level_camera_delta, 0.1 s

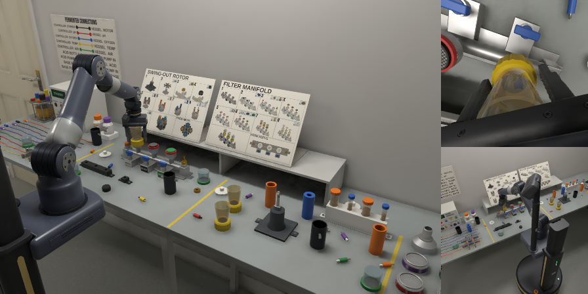R -409 737 1649, 0 100 0, -100 0 -4, 69. Base. Camera 853, 0 43 90, 100 1 0

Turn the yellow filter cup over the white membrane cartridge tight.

R499500499500448500500 B500500500
